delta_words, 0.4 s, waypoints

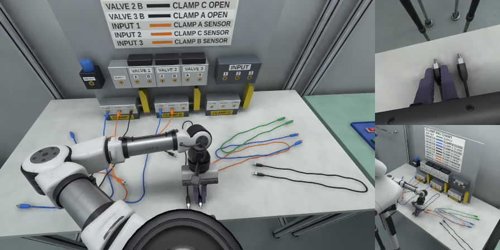R 42 588 195, 5 87 -49, -100 1 -7, 13. Base. Head -4 48. Camera 604, 0 74 67, 100 0 0

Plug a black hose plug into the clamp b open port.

R up 16 away 2 ccw 1 close 12 B500500500
